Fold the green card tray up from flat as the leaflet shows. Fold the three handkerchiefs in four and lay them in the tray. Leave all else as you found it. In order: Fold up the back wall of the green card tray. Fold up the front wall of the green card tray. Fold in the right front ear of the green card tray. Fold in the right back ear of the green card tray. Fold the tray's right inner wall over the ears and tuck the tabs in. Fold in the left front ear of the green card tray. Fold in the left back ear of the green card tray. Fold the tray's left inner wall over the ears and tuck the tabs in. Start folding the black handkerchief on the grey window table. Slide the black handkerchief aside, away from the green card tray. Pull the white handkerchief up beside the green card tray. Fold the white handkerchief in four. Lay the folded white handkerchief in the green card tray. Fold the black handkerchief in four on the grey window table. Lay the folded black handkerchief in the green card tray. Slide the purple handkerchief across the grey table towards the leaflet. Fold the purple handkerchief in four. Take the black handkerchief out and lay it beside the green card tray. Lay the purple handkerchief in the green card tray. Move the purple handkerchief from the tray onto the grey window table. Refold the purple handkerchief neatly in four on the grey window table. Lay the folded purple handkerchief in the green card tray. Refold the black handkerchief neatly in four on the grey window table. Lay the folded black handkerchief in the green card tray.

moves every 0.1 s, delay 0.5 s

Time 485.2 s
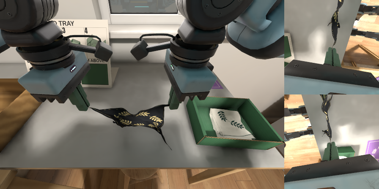C546 R520557293500600500492500600002e595515284 L463558293500600500492500400002e388517277 E500546

hold
hold
hold
hold
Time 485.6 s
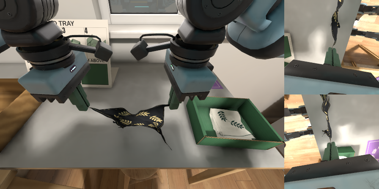C546 R520557293500600500492500600002e595515284 L463558293500600500492500400002e388517277 E500546

R499496505 L500496504
R499491510500501501500 L499491510500499500500
R499486516500502500500 L498486517
R499483520500502500500 L498483521500498500500
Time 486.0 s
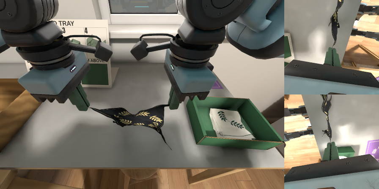C546 R520557293500600500492500600002e595515284 L463558293500600500492500400002e388517277 E500546

R498481523500502500500e491491500 L498481523
R498482523501502500500e490490500 L498482523501498500500
R498484524501502500500e489492501 L498484523501498500500
R498486525500502500500 L498486525500498500500
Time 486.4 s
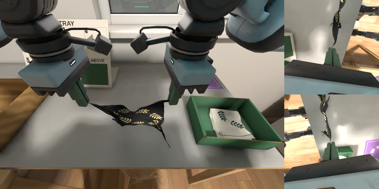C546 R520554296500600499493501600002e594515284 L462555296500600500492500400002e389517277 E500546

R499489527 L498489527
R499492528 L498492528e511494504
R499495528 L498494528e511495504
R499495528 L498494528
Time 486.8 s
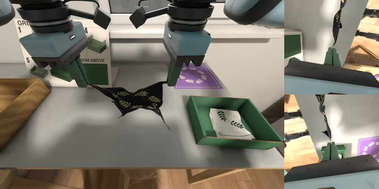C546 R519546306500600500495500600002e591512284 L462548306500600500495500400002e392515279 E500546

R499496529 L498496529
R498496529 L498496529
R498497523 L498497523
R499497516501500499500 L499497516
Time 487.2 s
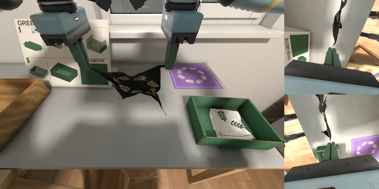C546 R518542317499600499497501600002e585510286 L461543317500600499496499400002e397513281 E500546

R500498508 L499498508
hold
R500500500 L500500500501499500500
hold
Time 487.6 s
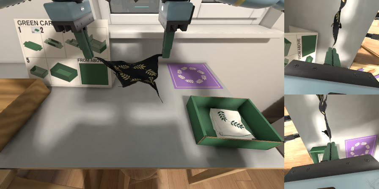C546 R517540330499600499497501600002e578510288 L460541330500600499496499400002e403512284 E500546

L500500500
hold
hold
hold
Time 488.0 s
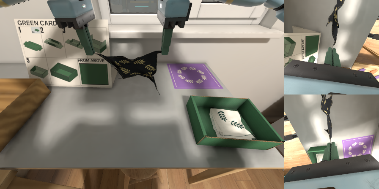C546 R517539333500600500496500600002e574510288 L460540333500600500496500400002e406512285 E500546

hold
hold
hold
hold
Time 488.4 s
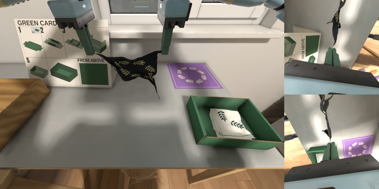C546 R517539333500600500497500600002e574510288 L460540333500600500497500400002e406512285 E500546

hold
hold
hold
hold
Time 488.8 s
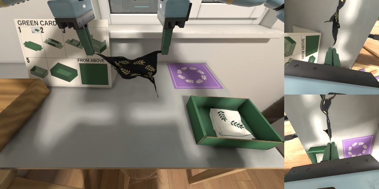C546 R517539333500600500497500600002e574510288 L460540333500600500497500400002e406512285 E500546

hold
hold
hold
hold
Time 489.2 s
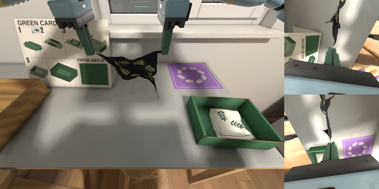C546 R517539333500600500497500600002e574510288 L460540333500600500497500400002e406512285 E500546

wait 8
R500505499 L500505499
R500511499500501500500e505502500 L500511499
R500518498 L499518498
R499521497 L499522497
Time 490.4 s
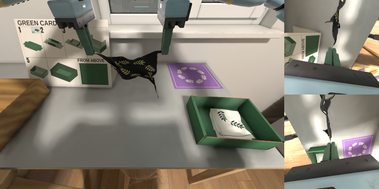C546 R517539333500600500497500600002e574510288 L460540333500600500497500400002e406512285 E500546

R499524496 L499523497500499500500
R499523496500501500500 L499523496e493508500
R500521494 L499522494e491507498
R499518491 L499519491500499500500
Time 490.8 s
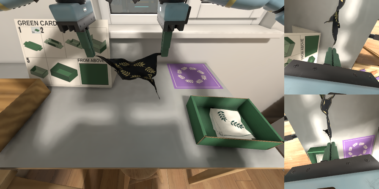C546 R517541333500600500497500600002e575511289 L460543333500600500497500400002e405513285 E500546

R499517487 L500516487
R499514484 L499514484
R499511481e512502497 L499512481
R499510479e511501497 L499510479499500500500
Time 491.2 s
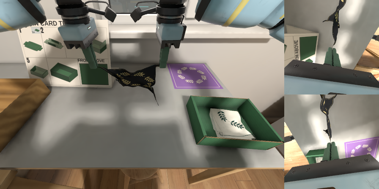C546 R517550331500600500498500600002e579516290 L460551331500600500498500400002e401518285 E500546

R498509478e511502497 L500509478
R499509478e510504498 L500509478
R499508478499500501500e509503498 L500509478
R499508478e508502498 L500508478
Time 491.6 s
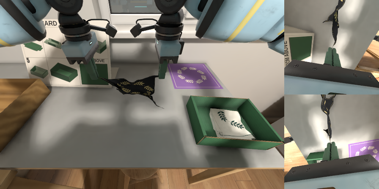C546 R516559326500600500498500600002e583519290 L459560326500600501498501400002e396521283 E500546

R500509479 L500509478
R500510479 L500510479
R500512481 L500513481
R500514483 L500514483
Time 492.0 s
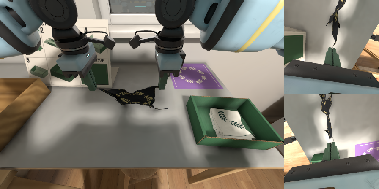C546 R516563316500600500498500600002e587520289 L459564316499600500498500400002e392523281 E500546

R500517484 L500516484e493504496
R500518484 L500518484
R500518484 L501518485
R500518485 L500518485
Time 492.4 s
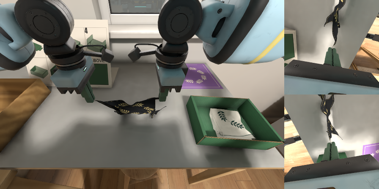C546 R516566308500600500498500600002e590521288 L459568308500600500498500400002e388525279 E500546

R500518485 L500518485
R500517484 L500518485
R500517484e502503500 L500518484
R500517484e499505501 L500517484
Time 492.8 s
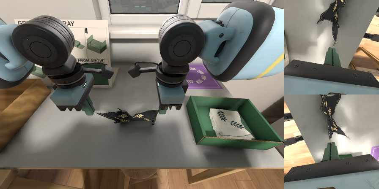C546 R516574300500600499498501600002e592524288 L459575300500600500498500400002e385527277 E500546

R500517484e500507501 L500517483e498506499
R500516484 L500516484e500503499
R500512487 L500512487
R500509489 L500509490
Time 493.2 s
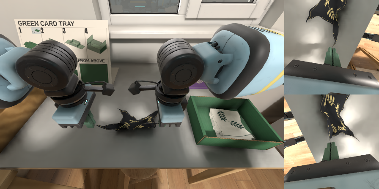C546 R516582293500600499499501600002e593528289 L459583293500600500498500400002e383531277 E500546

R500504494 L500505495
L500502498
hold
hold
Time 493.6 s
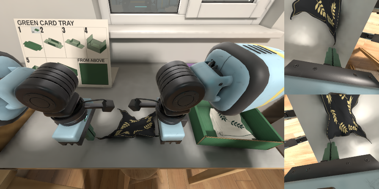C546 R516588286500600499499501600002e593530289 L459589286500600500498500400002e382533276 E500546

R506501502 L506500502
R512502504 L512501504
R515502505 L515501505500500501500
R514501504 L514501504
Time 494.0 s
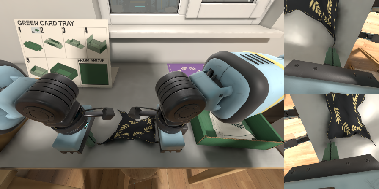C546 R516591283500600499499501600002e593531289 L459593283500600500498500400002e382535276 E500546

R508500502 L508501502
hold
R500500500
hold
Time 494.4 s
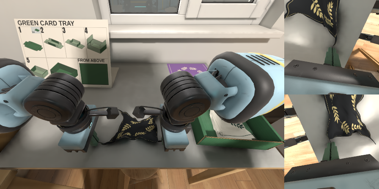C546 R519592284500600499499501600002e595532288 L462593284500600500498500400002e384535278 E500546

hold
R500500500501500500510 L500500500500500500510
R500500500501500500508 L500500500500500500508
R500500500500500500500
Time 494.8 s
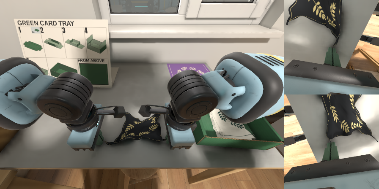C546 R522592285500600499499501600002e599532286 L465593285499600500498500400002e388535281 E500546

hold
R500500500500500500511 L500500500500500500511
hold
hold
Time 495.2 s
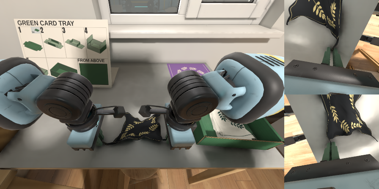C546 R522592285500600500498500600010e599532286 L465593285499600500498500400011e388535281 E500546

hold
R500497500500500500506 L500497500500500500506
R500492500 L500491500
R500490500 L500490500
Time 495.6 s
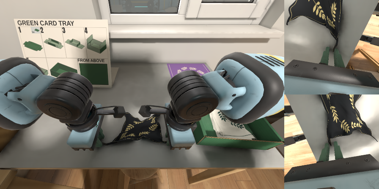C546 R522592285500600500499500600016e599532286 L465593285499600500498500400016e388535281 E500546

R500494500
L500499500
hold
hold
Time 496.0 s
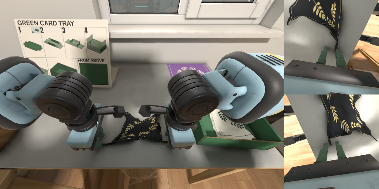C546 R522591285500600500498500600026e599532286 L465593285499600500498500400026e388535281 E500546

R500498500500500500503 L501493500500500500510
R500495500500500500511 L501488501500501500519
R500492501 L502488502500506500500
R499492502500500500505 L504492503500511500511
R499494503500499500500 L505496503500514500500
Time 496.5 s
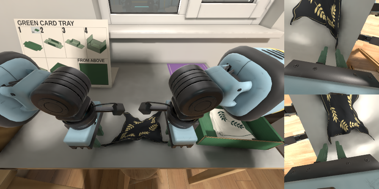C546 R522589285500600500498500600026e599531286 L465590285499600500498500400026e388533281 E500546

R499497505500497500505 L506499504500516500505e507498504
R498498506499495500500 L506501504500517500500e506499504
R498498505499494500504 L506501504500517500506e506501504
R498499505500494500500 L506501505500517500500e505502504
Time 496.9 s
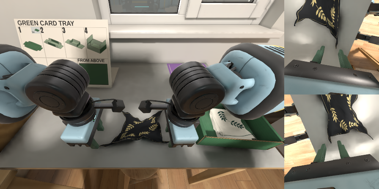C546 R522587285500600500498500600037e599530286 L465587285499600500494500400045e388532281 E500546

R498499506500494500504 L506501505500517500506e506501504
R498500506500494500500 L506502504500516500500e505503504
R498501506500493500505 L506501504500516500506e506503504
R498501507500494500500 L506500505500516500500e507501504
